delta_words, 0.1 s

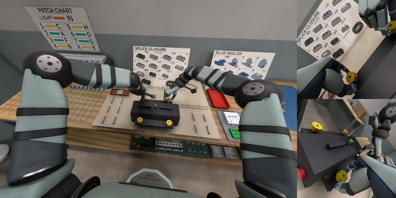R 130 484 419, 1 100 -1, -98 0 -18, 20, tips 13 16 104, 13 62 105, 5 37 59, -8 35 51. L -31 484 436, 0 100 1, -16 1 -99, 21, tips 12 -16 104, 13 -63 106, 6 -36 62, -9 -34 54. Base. Head 6 49. Camera 585, 0 75 66, 100 0 0

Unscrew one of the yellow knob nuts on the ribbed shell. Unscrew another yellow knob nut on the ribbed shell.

R right 0 cw 26 open 1t499500500i500500500m500500503r500499504 L away 1 cw 27 close 1t500500500i500500500m500500500r500500501 B500500500
